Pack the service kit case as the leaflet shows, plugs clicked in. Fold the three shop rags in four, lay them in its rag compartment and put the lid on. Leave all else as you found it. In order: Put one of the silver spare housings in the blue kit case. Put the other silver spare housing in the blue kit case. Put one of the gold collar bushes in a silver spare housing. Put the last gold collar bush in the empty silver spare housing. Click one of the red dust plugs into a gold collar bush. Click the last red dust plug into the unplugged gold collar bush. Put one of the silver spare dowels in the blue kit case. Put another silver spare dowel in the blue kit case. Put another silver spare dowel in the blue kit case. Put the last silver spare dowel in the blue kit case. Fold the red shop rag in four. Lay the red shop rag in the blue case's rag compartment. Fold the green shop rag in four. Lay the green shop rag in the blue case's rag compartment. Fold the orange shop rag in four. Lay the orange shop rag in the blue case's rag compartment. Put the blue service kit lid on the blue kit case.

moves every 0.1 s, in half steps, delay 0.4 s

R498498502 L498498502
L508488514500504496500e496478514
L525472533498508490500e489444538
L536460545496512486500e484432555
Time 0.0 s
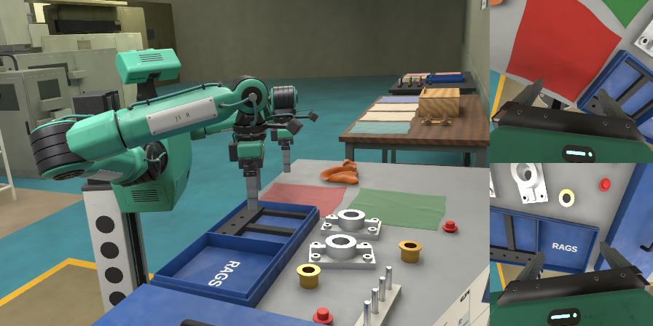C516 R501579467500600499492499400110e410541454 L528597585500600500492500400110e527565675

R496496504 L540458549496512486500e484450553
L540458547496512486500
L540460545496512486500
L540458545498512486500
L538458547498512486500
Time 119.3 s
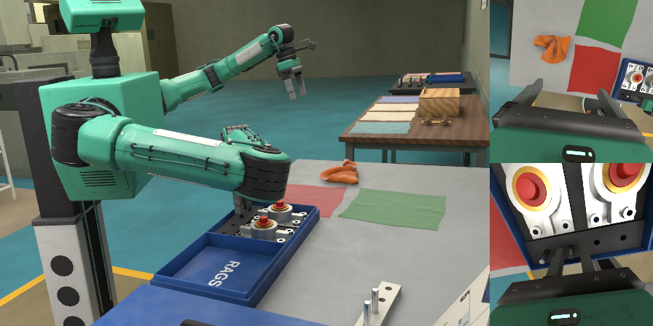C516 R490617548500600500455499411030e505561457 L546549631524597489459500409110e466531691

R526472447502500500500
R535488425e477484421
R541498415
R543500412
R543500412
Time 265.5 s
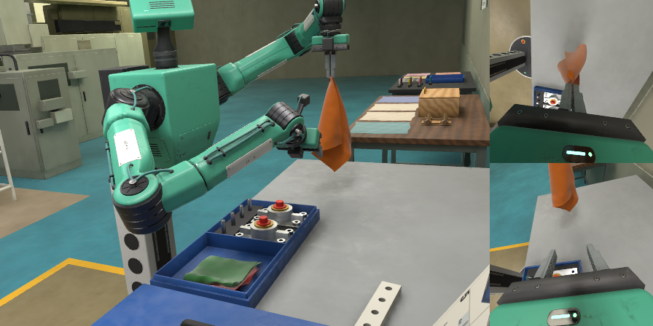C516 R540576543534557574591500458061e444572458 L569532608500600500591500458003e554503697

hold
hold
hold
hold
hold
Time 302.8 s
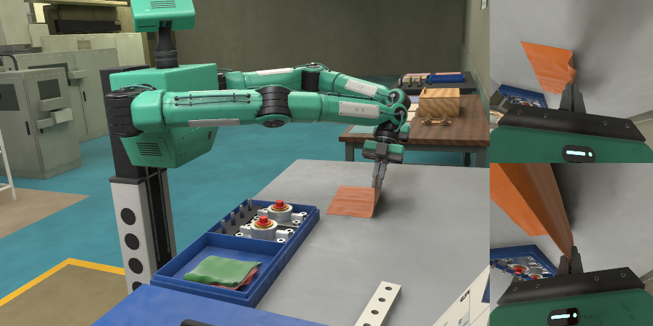C516 R589607550471588462588509454002e516542546 L612604600469586459588509454002e564538689

R472504507491490482500 L465500515491490482500
R474506507493490482500 L467504515491490482500
R474508507493490484500 L467506515493490484500e477494543
R474510507494492486500 L468510513495492484500
R476514505494494486500 L468514513496492486500
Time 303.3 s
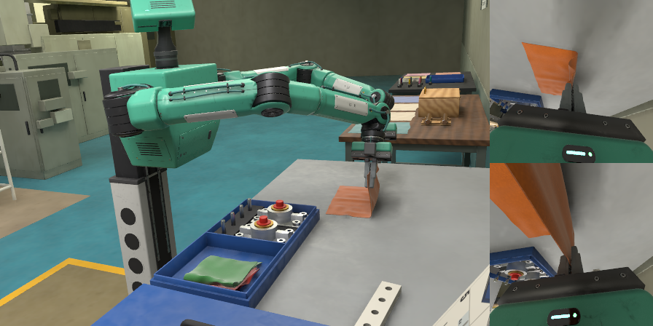C516 R584608552485588455592496460002e514531533 L605604603483586453592496460002e560536702

R476516505494494486500 L470520513496492486500
R476516507494492488500 L470522513496494486500
R478518507496492488500 L470522513496494488500
R478520505496492488500e500512490 L472522513496492488500
R478522503494494488500e500520488 L474524511496492486500
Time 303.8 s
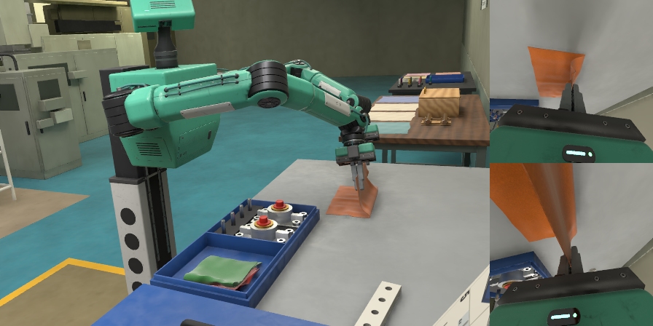C516 R578610554502586449593480469002e512525526 L596607606500584446593481470002e553535715

R480522503496496490500e502520494 L476524509496494488500
R484520503496496490500e502514500 L480524509496496492500
R486520502496494492500 L484526509498496492500
R486522502496494492500 L486526506498496492500
R486524502498496492500 L486526506498496492500
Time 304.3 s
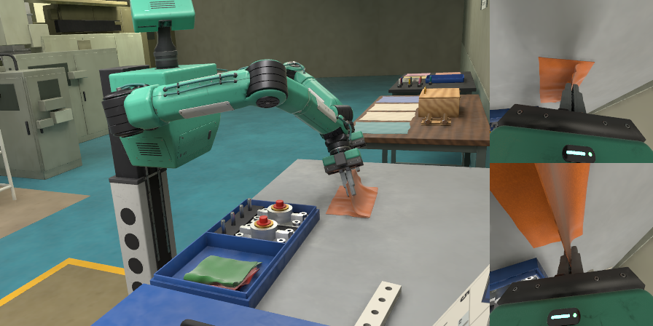C516 R572615557515582445592468477002e512525524 L589614609513581442592469478002e548537722

R486522500498496494500e502524496 L486526506500496492500
R490514498498498496500e502526494 L490516504500496494500
Re502514500
hold
hold
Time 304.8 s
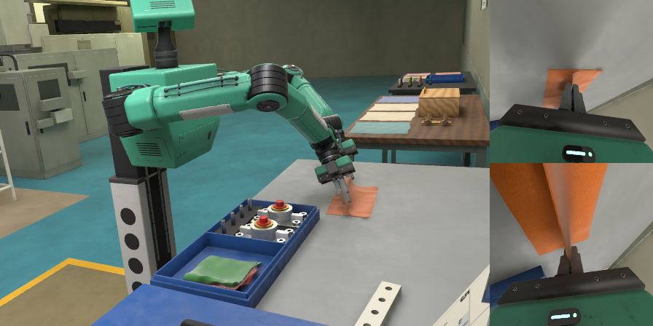C516 R569621558523579443590460482002e512527524 L585621611521577440591462483002e546541725

R496498500500500500514 L498496504502500498514
R496496500500500500518 L498496506502500498518
R496496502 L498494504
R496496502 L496494500
hold
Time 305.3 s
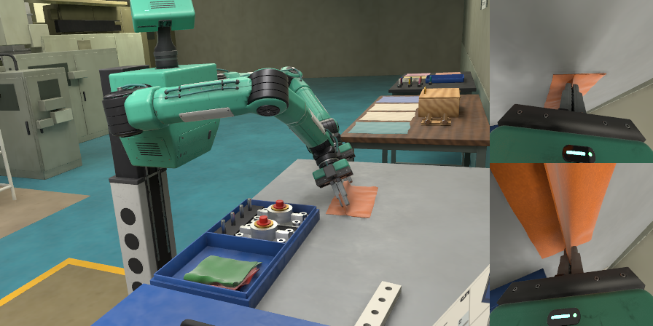C516 R569623558525578443590459483002e512530524 L584623611523576440590460485002e546542725

hold
hold
hold
hold
R488486510 L490484510
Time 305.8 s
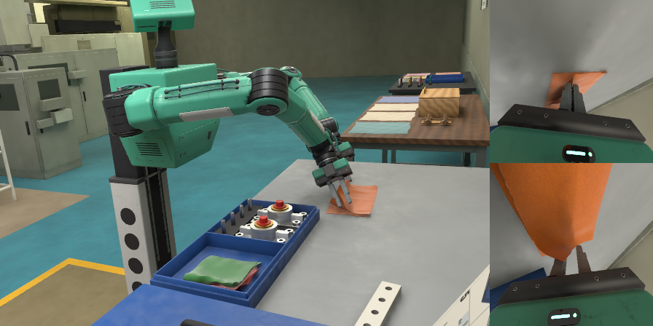C516 R568623559525578442590459483020e512529524 L584623612524577440590460484008e545542726

R481476521 L483472523
R479472525 L479466527e477484529
R479472523 L479468527
R481474521 L483470525
R485476521 L485470525502500500503
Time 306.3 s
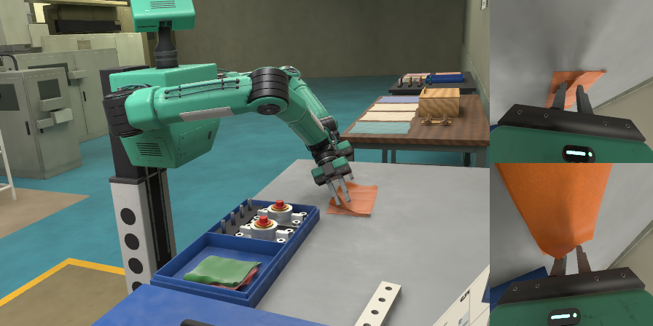C516 R567621560525578443590459483020e512529524 L583621614524577440590460484020e544542727

R491478518502504498500 L489466530510502504500
R495482516506510498503 L495464536518504507508
R498488512510520496500 L499462540524506509500
R502492508512528496500 L503460542528506509505
R504494506512530496500 L506460544530506509500
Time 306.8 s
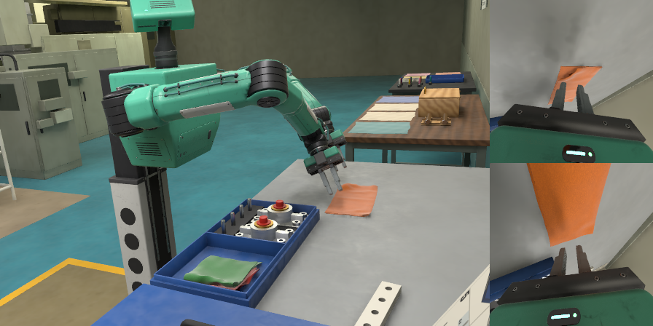C516 R563614566525578443589459482020e512524526 L579612622524577441590460484023e536539736

R504496508512528494504 L508460546532506511505
R504494508512528494500e502510504 L508458546532506511500
R506494508512530494500e502508506 L508456546530506509506e515474481
R508494508512530494500 L506456546530506509500
R508496508512528494504 L508456546532506511505
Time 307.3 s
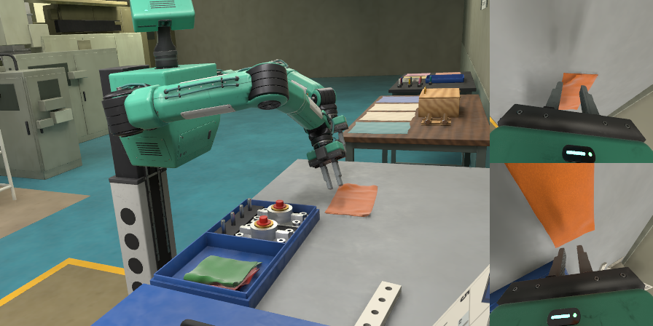C516 R564612570516583446581458460027e513526526 L580602634514591461592473471039e533535738

R508496508512528494500 L508456546532506511500
R510494508514530494500 L507458542530504509500
R510494510514530494500 L503474526520502505500
R508494510512528494505 L498490508
R508494510512528494500
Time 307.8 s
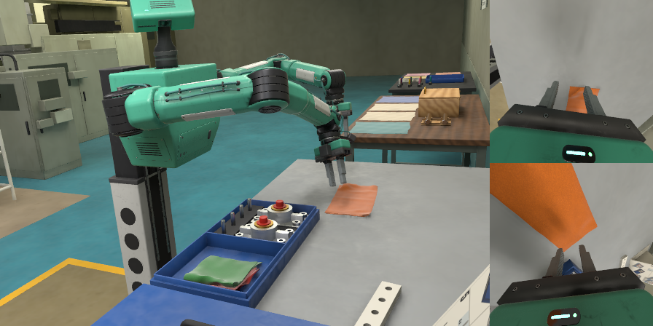C516 R566611572507588453564460434031e513529526 L583591647503599488591492460050e536529735

R508496510512528496500e502510506
R510496508512528496500e500506504
R510494508512530494504
R510494508514530494500
R510494510514528494500
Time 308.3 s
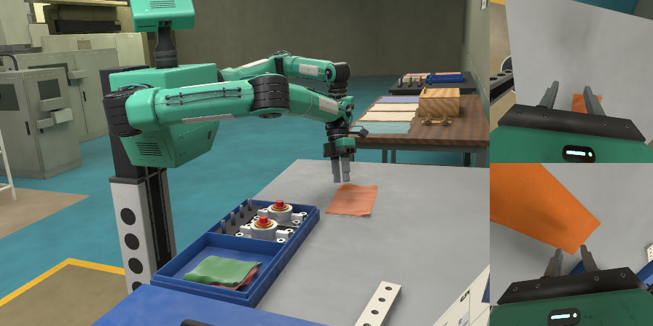C516 R570610575500593463540466415036e513532526 L583587651500600500591500458050e538526733

R510494510512528494500
R510494510512530494504
R510494510512530494500
R510494508512528494500
R512494508514528494500
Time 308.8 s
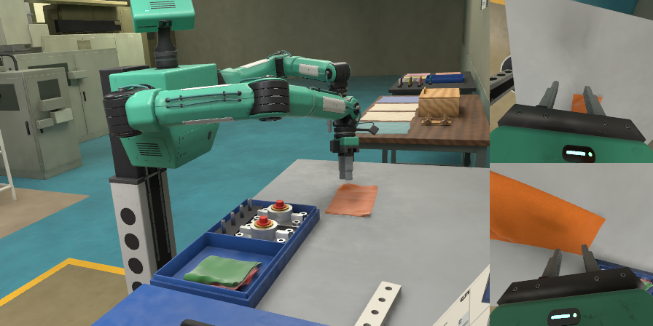C516 R574609578496597475513476404040e513534525 L583587651500600500591500458050e538526733

R512494508512530494504e500504500
R510494510512530494500
R510492512512528494500
R512494510514528494500
R512494508512526494500
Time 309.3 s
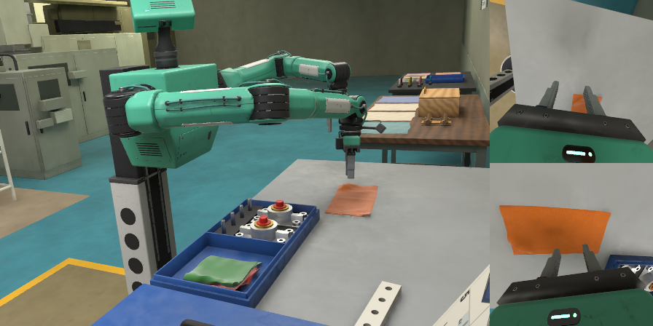C516 R578608580496599488484488402048e513537523 L583587651500600500591500458050e538526733

R506496504508516496500
R500496500502506500506
hold
R496498500500500500496
hold
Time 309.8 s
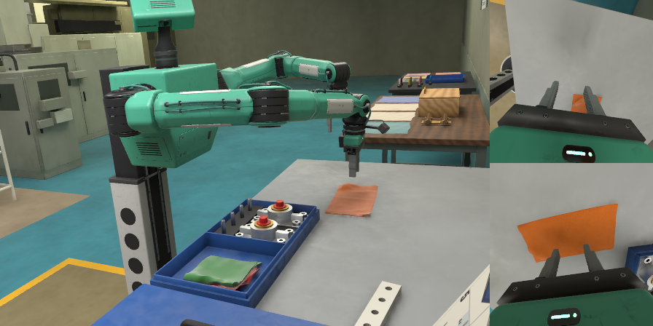C516 R581606583500600500459500409048e512538522 L583587651500600500591500458050e538526733

hold
hold
hold
R498518500500498498500
R496540502
R496548504500498500500
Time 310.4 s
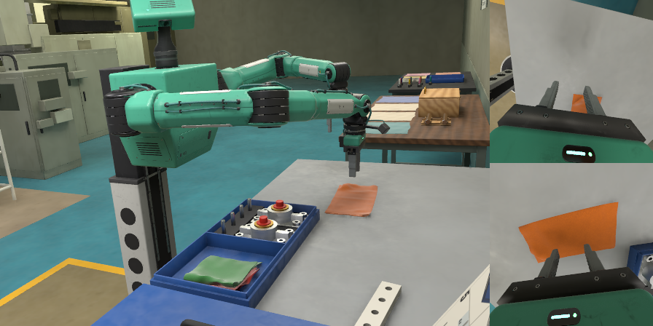C516 R581606584500600500458500409050e512538522 L583587651500600500591500458050e538526733

R496546504500498500500e502526514
R496546504500496500500e503522516
R496546504
R496538504
R496530502
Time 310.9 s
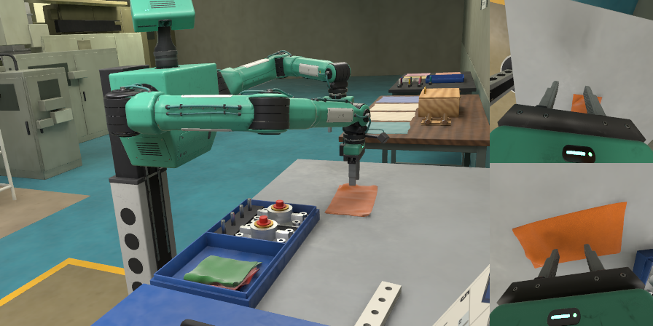C516 R581615584500600500459500409050e513542522 L583587651500600500591500458050e538526733

R496520500
R498512498
R498510498
R496510500
R496506500
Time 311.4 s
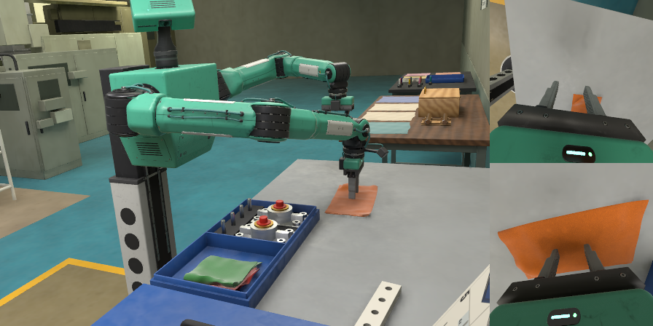C516 R581626585500600500461500408050e513548525 L583587651500600500591500458050e538526733

hold
hold
R498502500500498500494
hold
hold
R496502498500500500492
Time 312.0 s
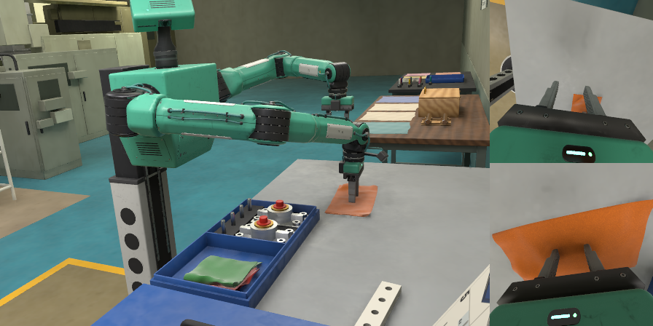C516 R581628585500600500461500408050e513550526 L583586651500600500591500458050e538526733

hold
hold
hold
R496502498500500500494
hold
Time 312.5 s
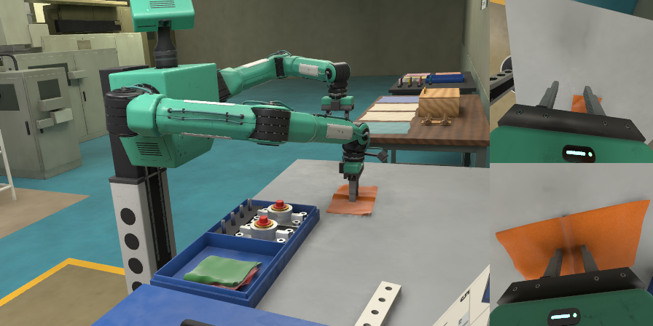C516 R581628585500600500461500408037e513550526 L583587651500600500591500458050e538526733

hold
hold
R496502498500500500493
hold
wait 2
R498502500500500500494
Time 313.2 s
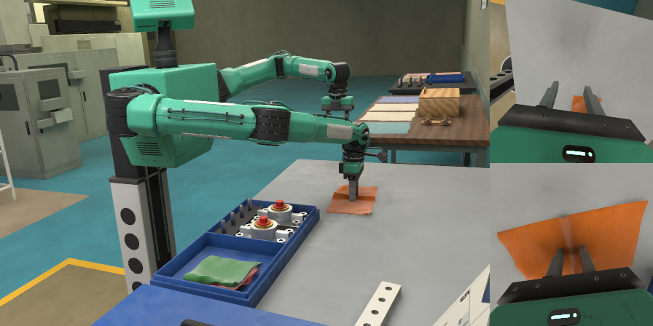C516 R581628585500600500461500408031e513550526 L583587651500600500591500458050e538526733

hold
hold
R496502498500500500493
hold
hold
R496502498500500500495
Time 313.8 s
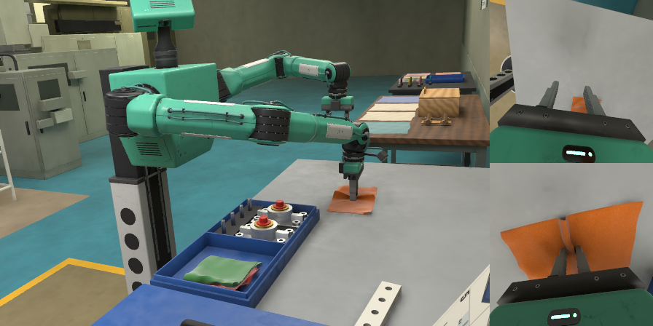C516 R581628585500600500461500408018e513550526 L583587651500600500591500458050e538526733

hold
R496502498500500500495
R496502498500500500495
hold
hold
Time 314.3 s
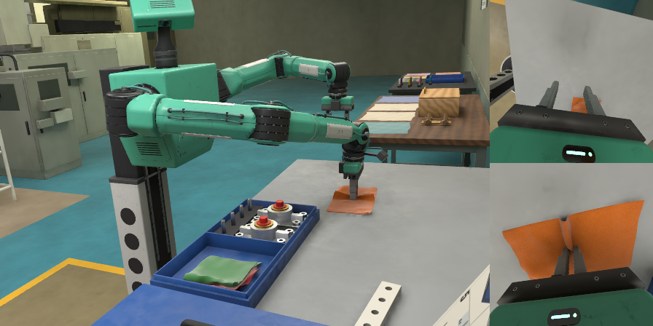C516 R581628585500600500461500408010e513550525 L583587651500600500591500458050e538526733

hold
R496502500500500502490
hold
hold
hold
hold
